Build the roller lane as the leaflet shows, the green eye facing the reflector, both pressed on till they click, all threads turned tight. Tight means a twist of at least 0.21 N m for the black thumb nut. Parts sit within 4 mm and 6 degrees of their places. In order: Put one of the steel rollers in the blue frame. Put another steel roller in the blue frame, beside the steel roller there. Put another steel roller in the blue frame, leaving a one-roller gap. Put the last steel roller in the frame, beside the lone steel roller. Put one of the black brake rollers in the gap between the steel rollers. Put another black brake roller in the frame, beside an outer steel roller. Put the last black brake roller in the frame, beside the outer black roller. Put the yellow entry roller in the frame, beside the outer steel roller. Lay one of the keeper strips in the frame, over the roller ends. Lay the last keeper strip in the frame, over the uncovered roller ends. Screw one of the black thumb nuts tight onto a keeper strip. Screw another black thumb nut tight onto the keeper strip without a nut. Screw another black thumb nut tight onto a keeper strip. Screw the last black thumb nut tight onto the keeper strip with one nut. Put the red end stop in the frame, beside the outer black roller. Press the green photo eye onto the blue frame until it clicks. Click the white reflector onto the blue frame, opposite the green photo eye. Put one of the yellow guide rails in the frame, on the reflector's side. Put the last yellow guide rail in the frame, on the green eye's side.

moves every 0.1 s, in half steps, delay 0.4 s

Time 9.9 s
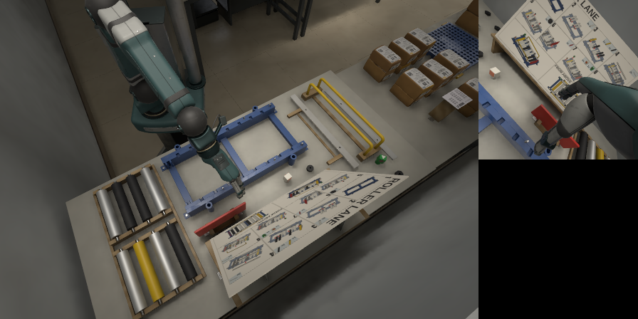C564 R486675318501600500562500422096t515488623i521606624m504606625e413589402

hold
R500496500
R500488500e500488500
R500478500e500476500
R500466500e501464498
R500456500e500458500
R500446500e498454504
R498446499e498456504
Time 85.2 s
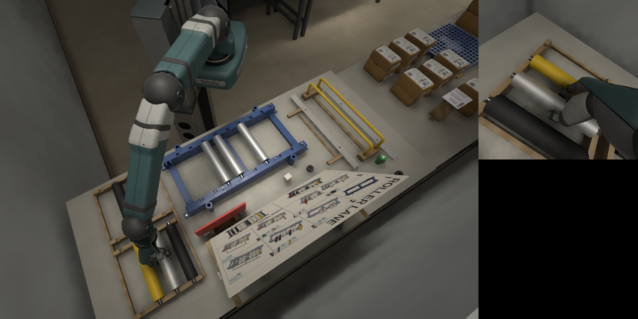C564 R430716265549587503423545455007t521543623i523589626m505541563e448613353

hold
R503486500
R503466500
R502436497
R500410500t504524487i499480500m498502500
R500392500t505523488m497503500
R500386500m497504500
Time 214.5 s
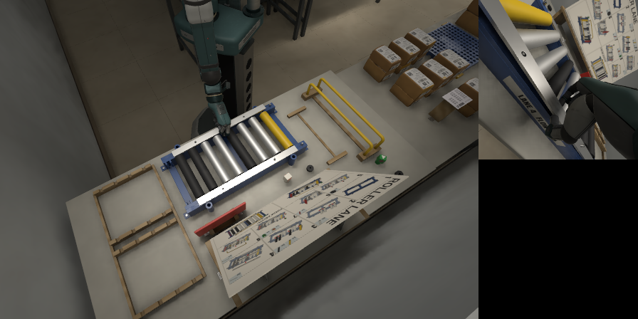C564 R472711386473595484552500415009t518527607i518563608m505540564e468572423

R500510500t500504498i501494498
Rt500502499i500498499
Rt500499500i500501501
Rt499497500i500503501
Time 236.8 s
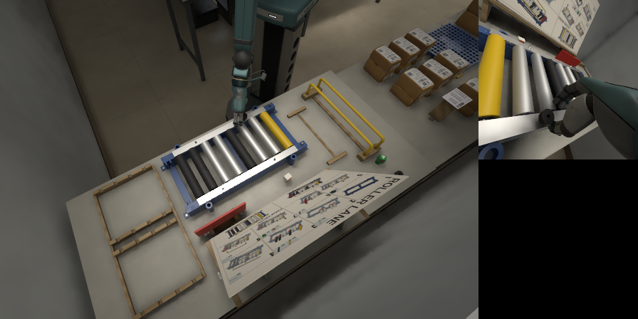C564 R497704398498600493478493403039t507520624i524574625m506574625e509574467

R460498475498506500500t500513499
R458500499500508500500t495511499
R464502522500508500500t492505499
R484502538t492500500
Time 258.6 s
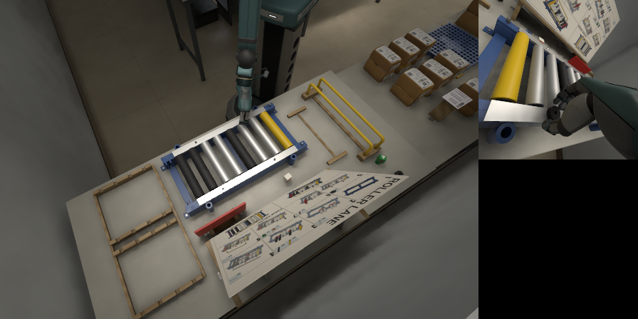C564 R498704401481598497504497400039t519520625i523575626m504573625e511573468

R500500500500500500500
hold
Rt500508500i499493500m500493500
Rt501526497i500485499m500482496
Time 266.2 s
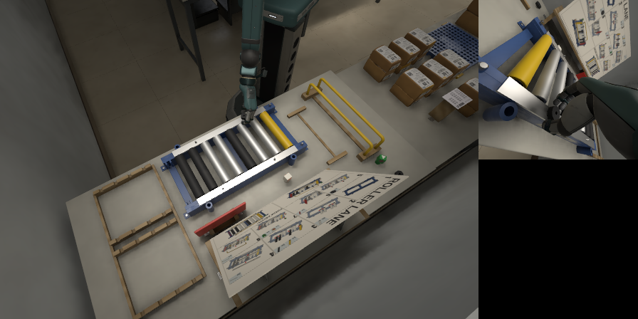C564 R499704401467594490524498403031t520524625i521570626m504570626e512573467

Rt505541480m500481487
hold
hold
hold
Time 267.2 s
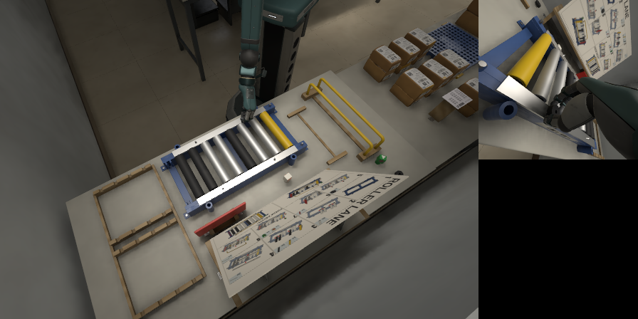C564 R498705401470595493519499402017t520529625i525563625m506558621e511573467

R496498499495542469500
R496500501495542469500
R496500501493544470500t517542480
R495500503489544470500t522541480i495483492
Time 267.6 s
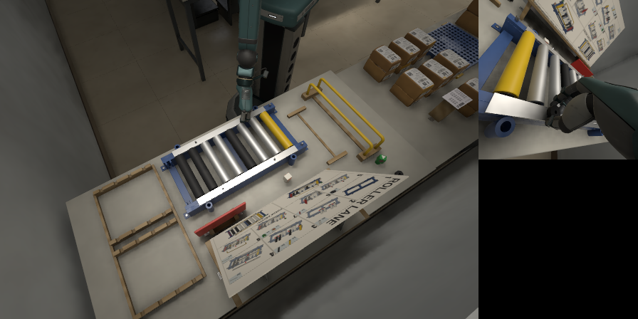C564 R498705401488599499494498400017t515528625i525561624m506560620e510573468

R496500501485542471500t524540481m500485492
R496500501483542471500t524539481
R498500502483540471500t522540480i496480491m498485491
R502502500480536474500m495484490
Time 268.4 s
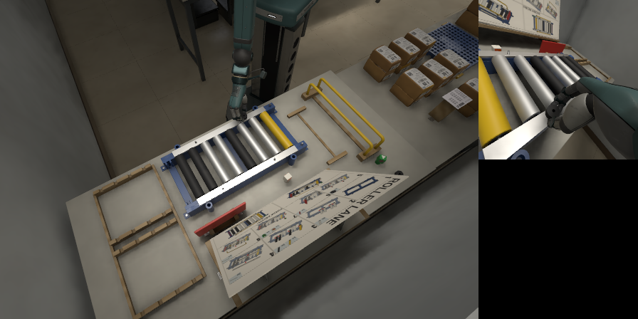C564 R497705402525595480440499420017t516529625i526562624m510560621e507574467

R499498494
hold
Rt507519493i499498498m500499498
Rt506482499i501514499m501512498
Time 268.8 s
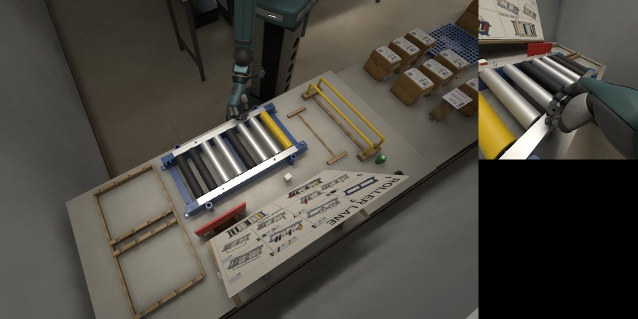C564 R498705402530590469430499428016t518529625i528562625m506559620e506576467

Rt510479498i498513499m501511497
Rt512480498i499516499m501511496
Rt500493500i497503501m499511503
Rt494506501i496497501m498503505
Rt492510502i496494502m498497505
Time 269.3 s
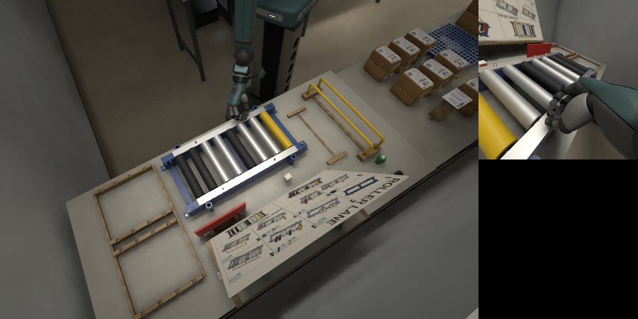C564 R498705401530590469430498428030t522523624i528569624m507565618e507576466

Rt495509501m498496504
Ri498498501m499499504
Ri497498501
Ri499499500m499502504
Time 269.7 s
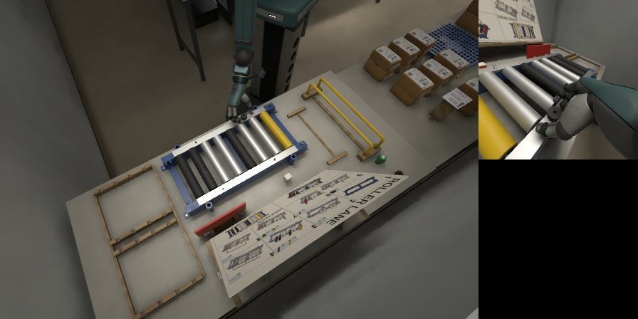C564 R498705401530590468430498429047t524513624i524575624m506575621e506576466

Rm498503505
Ri501501499m498504504
Rm498507504
Rm498510502
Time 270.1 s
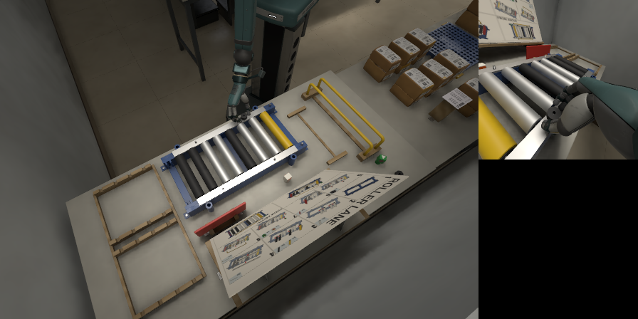C564 R497704401530590468430498429037t520520625i521572626m505571624e506575467

Rm498511500
Rm499513498
R502508498504498501500m499512497
R503504496509488508500m500508499
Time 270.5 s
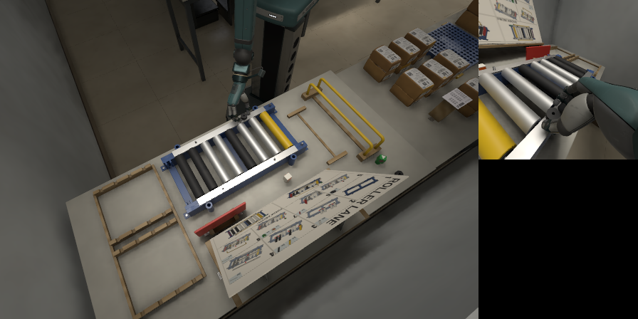C564 R497704401530590467430497429036t520520625i521572625m504571627e506575467

R505500495515476519500m501501501
R507498493522462528500m502493504
R507496493523452534500m501493503
R507498495522446538500i500500501
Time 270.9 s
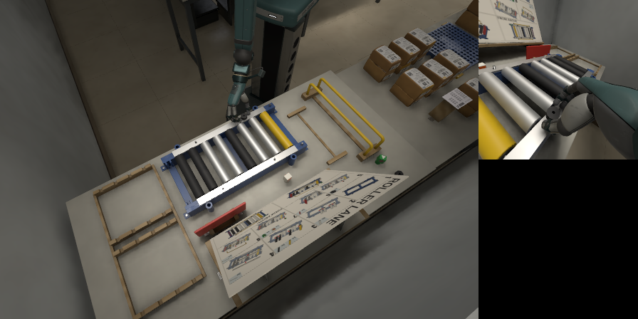C564 R497705401529591469431498428041t520520625i521572625m503580623e506575467

R507498495518444539500i500501501m501498501
R509500495512444538500
R509500497508444540500i501504501
R510502500503446541500i502506501
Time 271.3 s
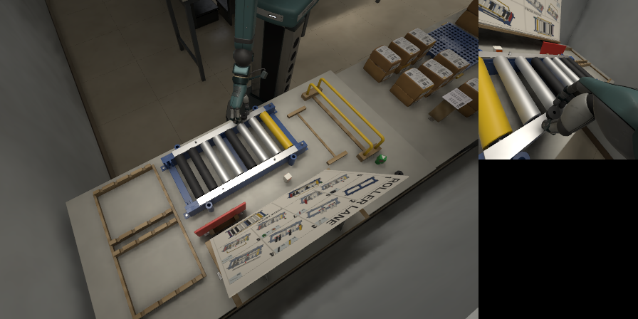C564 R498704401515598490455497411038t520520625i521572625m505575626e508573468

R510502500500448538500i501503500m500501501
R508502501498458534500i500499499m500500501
R506502501498468526500i499497499m500499501
R504502501498482514500m501498501
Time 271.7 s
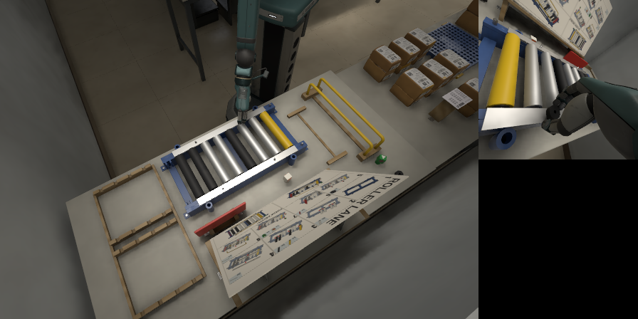C564 R498704401488599498494498400038t520520625i522573626m506572626e510573468

Rm501497501
R500500500500500500500m501497501
hold
Rt500509500i499493500m498497498
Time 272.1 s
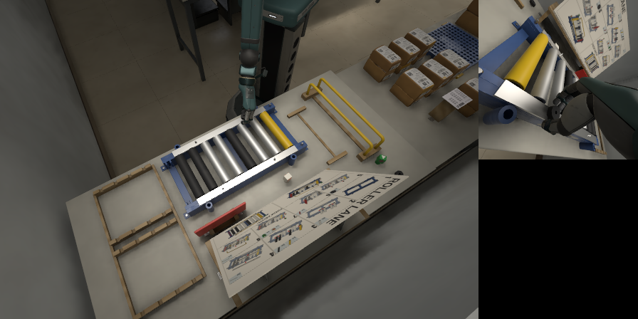C564 R499704401468594491523499403037t520520625i522573625m506571627e512573467

Rt501528496i500485499m498478490
Rt503537488i499477492m499478489
Rt504542480i499478491m500479488
Rt503542478i499478490m500479487
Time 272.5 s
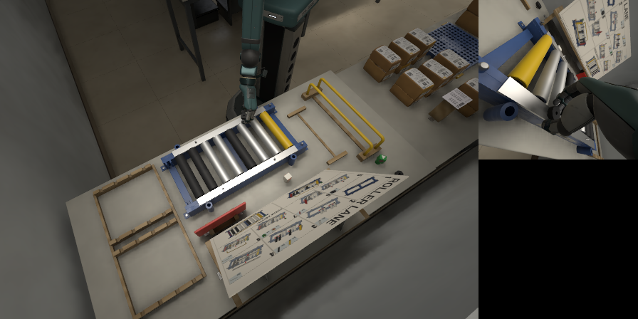C564 R499704401467594491524499403035t520521625i522572625m507568628e512573467

Rt503542479
Rm501481488
Rm501482489
hold
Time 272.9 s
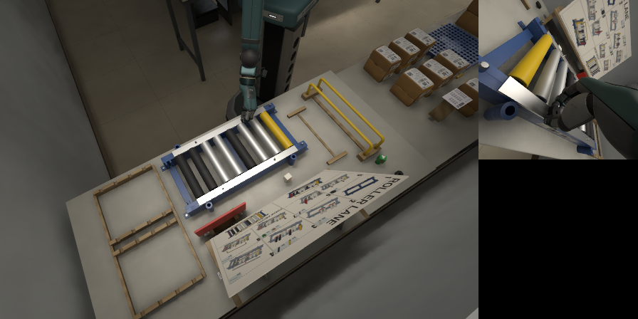C564 R498705401467594491524499403017t521529625i522564624m504558624e512573467

Rm500483490
hold
hold
Rt503542479
Rt501542479m497485492
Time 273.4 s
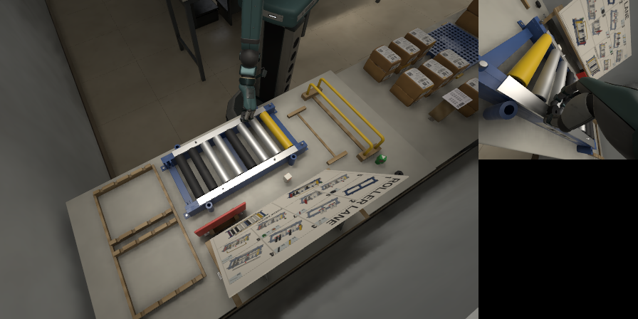C564 R498704401467594491523499403016t522529625i526563624m505557623e512573467

R506500501499508492500
R504500501501518484500t499543479
R502500498502528476500m496484491
R502500498503536472500
R500500498499540469500
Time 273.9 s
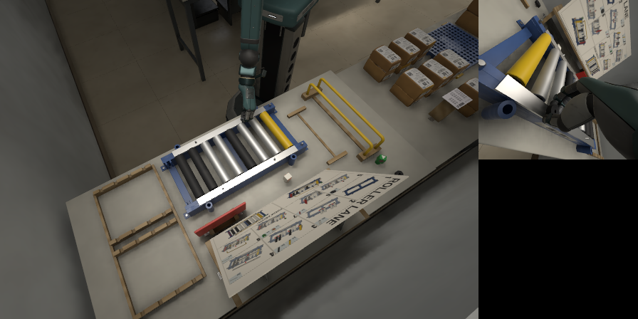C564 R498704401467594491523499403017t524529625i526563624m509558624e511573467

R496498497497542469500t508542479
R499498496495542469500t511541480m502486493
R499498496495542471500t514540480m502488494
R496498497491542470500t517540480m501489494
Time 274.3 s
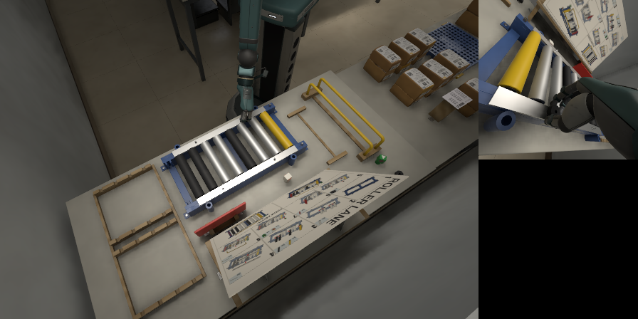C564 R498705401483599498502498400016t517529625i526562624m503558624e510573468

R498498498488542472500t520540480
R498498498485542471500m501490495
R496500497483542471500
R493502503483542471500t494530486i495483492
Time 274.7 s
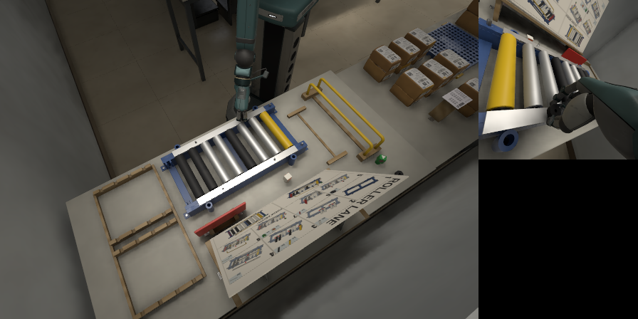C564 R498705402504600498472499404014t515530625i527562624m504556623e509573468

R498502510482538473500t493515490i495485492
R500502512484530477500t495512491i495484491m501491495
R502502511487522484500m501490494
R505502509493512491500t496511492m501490494
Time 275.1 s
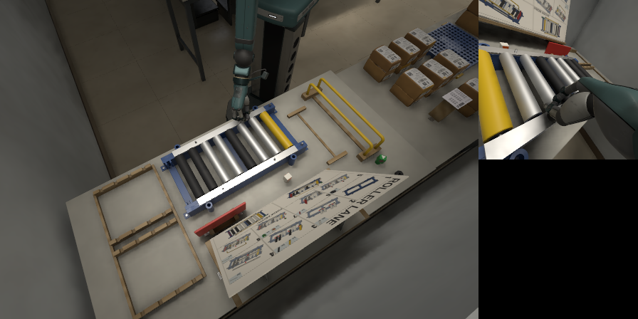C564 R498705400521596484446497416000t536559613i525556622m504554622e507574467

Rm501490494
Rm501489494
R507500509
Rt488494506i497504503m500506501
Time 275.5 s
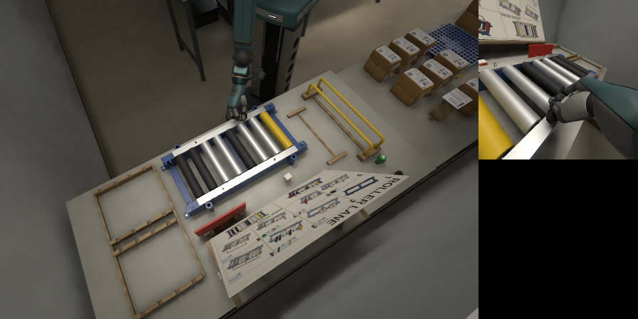C564 R497705400530590469431498428000t536559612i527555621m504553621e506576466

Rt482464512i499517504m500513500
Ri498516503m502512498
Rt484464508i496512501m502512497
Rt476465504m500512501
Rt469468502m499507503
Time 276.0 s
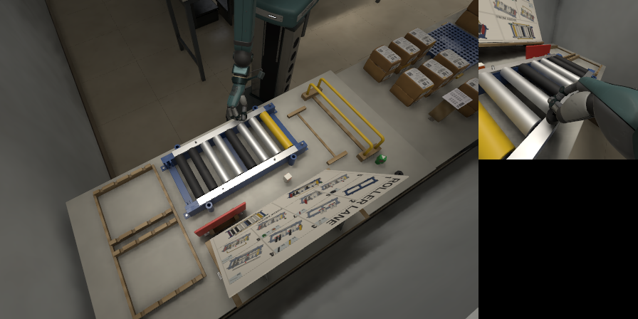C564 R497705400530590468430498429000t534556615i525557623m503556621e506576467

Rt463471500m498502503
Rt462470500
Rt464470499
Rt475469501
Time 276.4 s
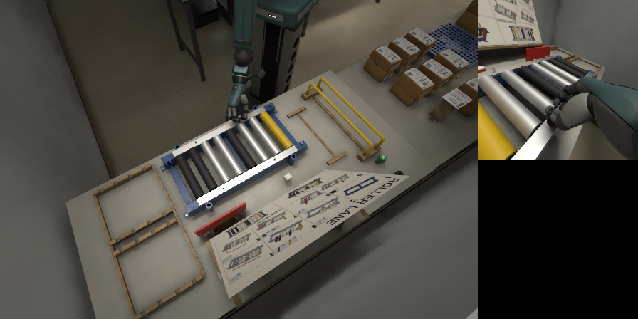C564 R497703399530589467430497429017t528540618i522572625m505572620e507575467

Rt484466503
Rt495463505
Rt495462504
R508530515506498501500t490461502
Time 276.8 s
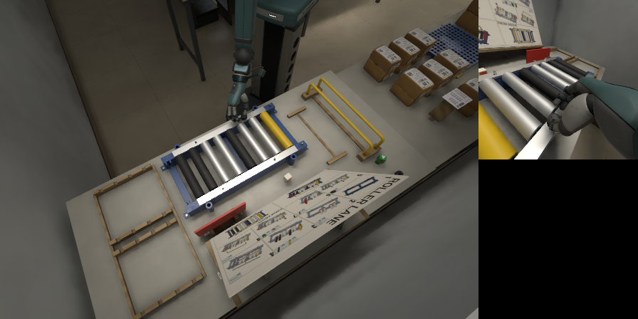C564 R498701399530589466430497429024t512534618i521572625m503572622e507574468

R510526512511486510500
R513524510519474519500t489460501
R513524508524460528500t491463502
R513524510527452535500t495466502
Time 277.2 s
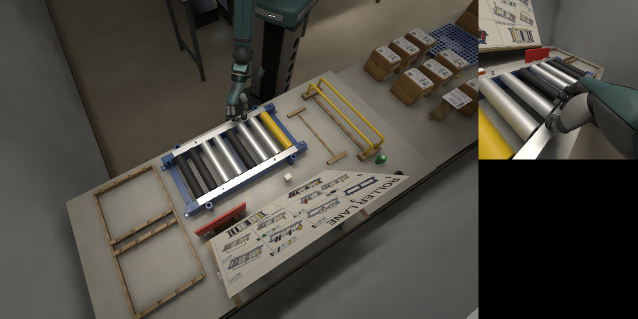C564 R496701399530589467430497429024t517533620i521572625m503572622e506574468

R512524512524446538500t498466502
R510524512520444540500t501465502
R510524512515442541500t505465503
R510526512512442540500t509468502
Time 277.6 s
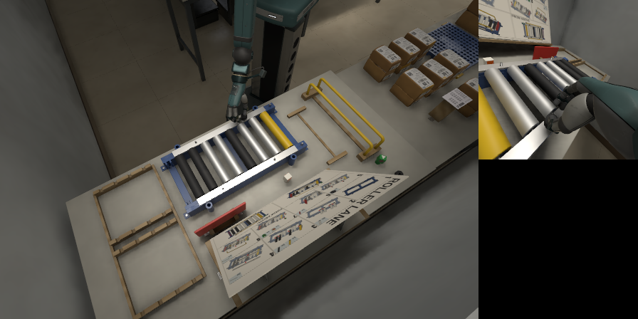C564 R497701399521596482446496416026t516532620i521573625m503572622e508572469

R510528514507444542500t511471501
R510528516501448541500t510472501
R506510503496456534500m501500501
R506500503496468526500m501500502
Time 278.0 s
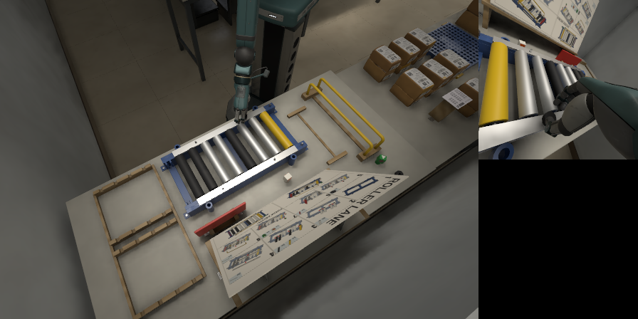C564 R498701399495600497484497401033t521525620i521573625m503572622e510571469

R504500503497482516500t500499500m501500502
Rm500500502
hold
hold
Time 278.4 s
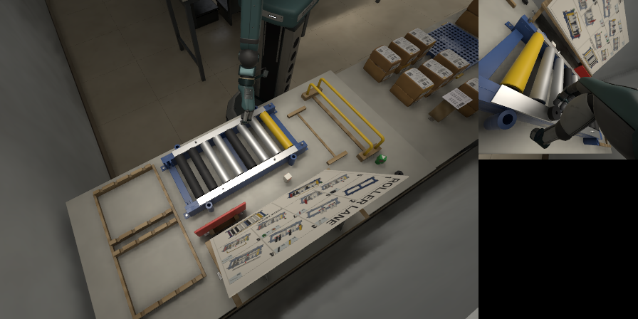C564 R498704401471595493518499402061t531497621i521573625m503572623e512573467

Rt492503502i500489501m500487501
Rt489526504i500477493m501478490
Rt490537502i500477492m501478489
R500500500t497545494i500502500m501490496
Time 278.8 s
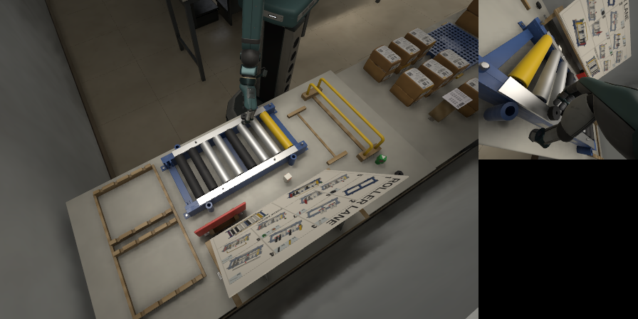C564 R499704401467594491524499403061t531496622i521573625m504572625e512573467

Rt502541488i498487498m501484490
R501496506t502542482i498478489m501481486
Rt501543478m501480485
Rt501544477i501477488
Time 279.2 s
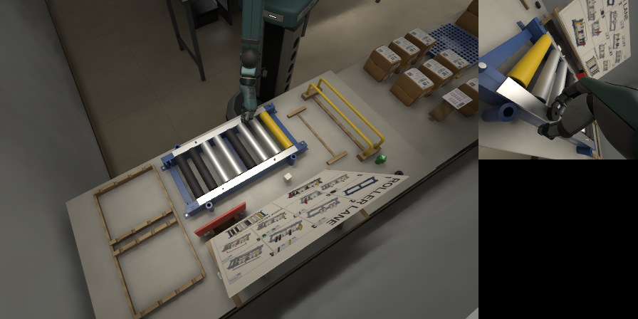C564 R498705400467594490524498403019t520523625i522559623m504555619e512573467

hold
Rt503544477
Ri495478489
hold
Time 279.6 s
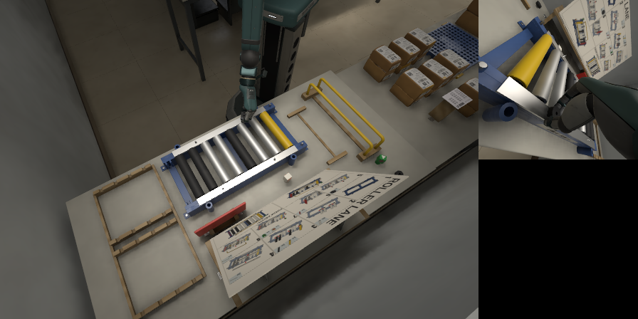C564 R499705400467594491524499403017t518527625i516561623m504556620e512573467

hold
R502496502499508492500t505543477m501484489
R500496502501520484500t506543478m501484490
R498496500502530476500
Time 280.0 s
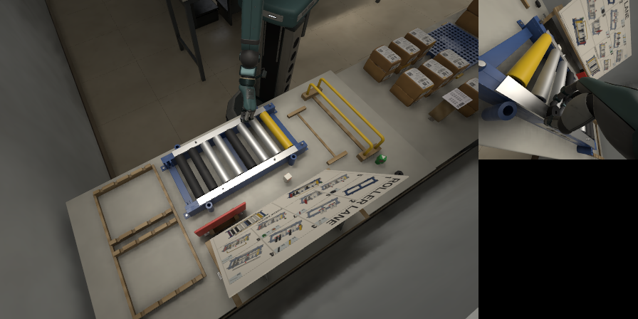C564 R498705401467594491523499403016t520528625i522562624m504556620e512573467

R496496499503536472500m501483489
R494496501499540469500
R494496501497542469500t511544477i501479490
R493498503497544469500
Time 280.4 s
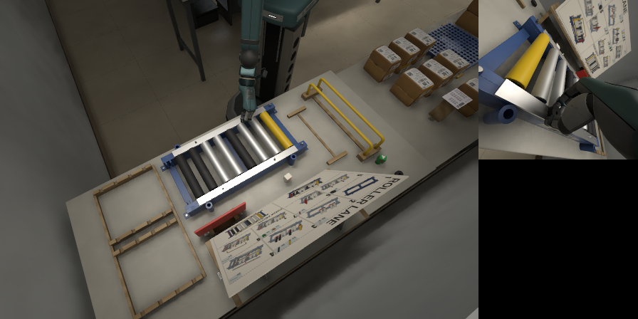C564 R498705401473596494515498401017t518528625i519562623m504557620e511573467

R493498505495544469500
R493498505493544468500
R493500507489544470500
R492500509487544469500
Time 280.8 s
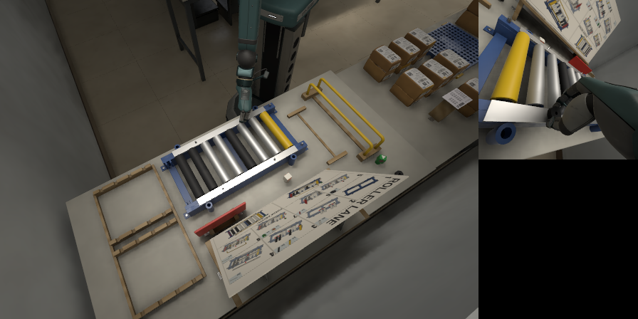C564 R498705400496600498484498401018t513526624i516561623m504558619e510573467

R497498504485542469500
R500500502483540471500t519541478i504478490m501487491
R500500502480538472500t523541478i504479490m501486490
R500500502484530477500t523541478
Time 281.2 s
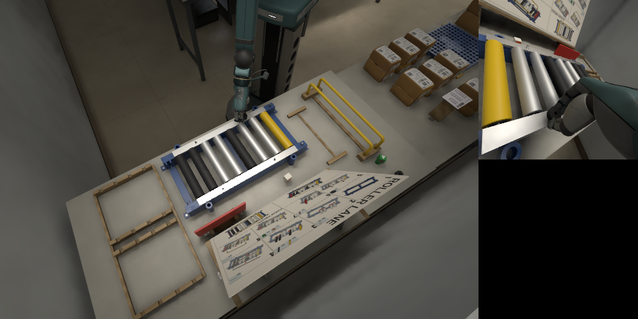C564 R497705401513599491459497409014t512529624i516561623m504554618e508574468

R502500498486522484500
R503498494491514490500i503480492m501487491
hold
hold
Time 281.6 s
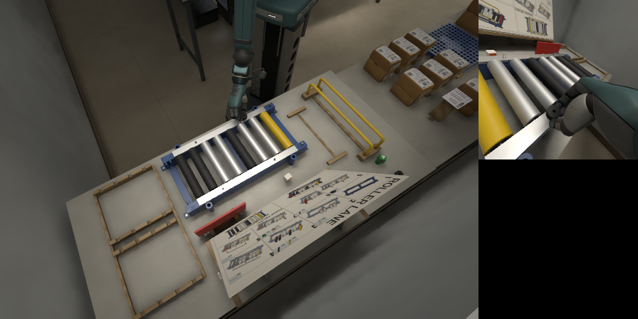C564 R497705402527593475436498423011t510531623i516563623m504552617e507575467

hold
Rt519535480
R503496484t517515493i501496498m500504507
Rt517483501i499512499m499520512
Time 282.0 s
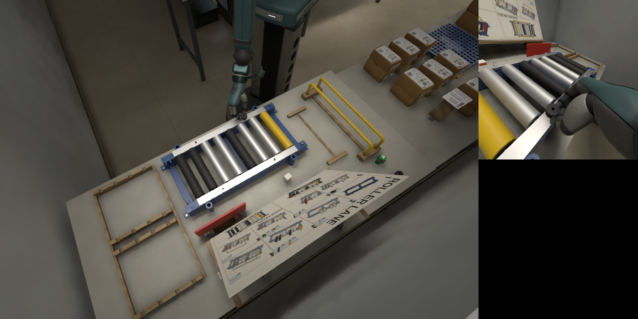C564 R497705403530590470430499428005t512535622i515565623m505546614e506575467

Rt517480500i499511498m499521511
Rt516484499i498512497m499522509
Rt500494500i499504500m501523509
Rt492505501i499499501m502523508
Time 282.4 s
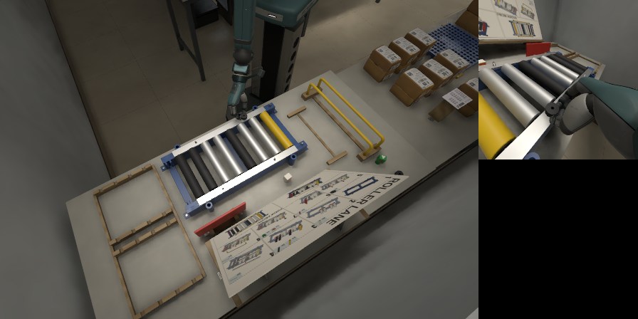C564 R497705403530590469430499428012t516531622i515568623m505549617e506576467

Rt490509501i500496502m504524506
Ri499494501m505524505
R500506500t497505500m504524504
Rt498504500m502523502
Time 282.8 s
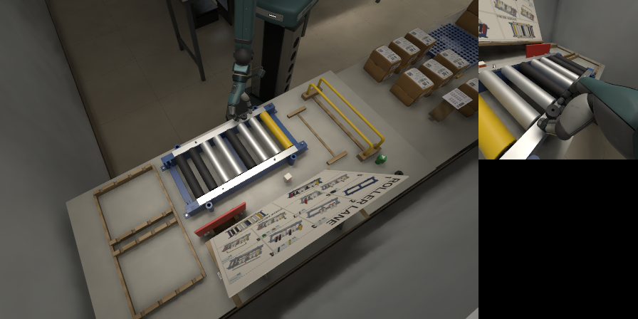C564 R498704401530590468430498429039t526518623i515580622m504564624e506575467

Rt498510497m499518501
Rt498510496m497507501
Rt497509496m496503500
R503504496t498510495m496504500
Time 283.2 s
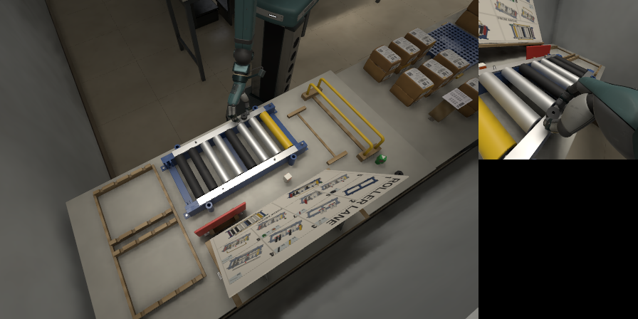C564 R497704401530590468430498429038t520524623i516575623m506581627e506575467

R502482498t500512495m497505500
R498456502504500501500t504514494m497506500
R477436518508492512500t507517493
R459436540514484523500t503501502i501500501
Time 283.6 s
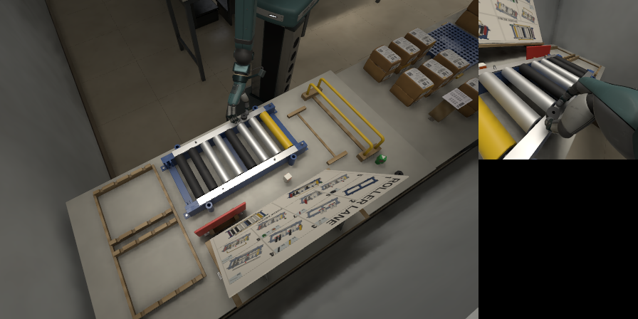C564 R498704401530590468430497428040t518526621i514574623m506588626e506575467

R452448547518480525500t499486507i504499501
R456464543518480523500t497482508i505499501
R471480526512488514500t498487504i505499501
R488492510t499493502
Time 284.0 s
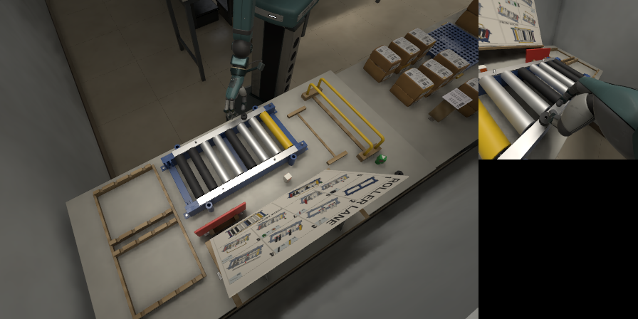C564 R493693406524594474435496425028t523541616i514574623m503594626e506565475

hold
hold
Rt500499500 B501500501
B506500507
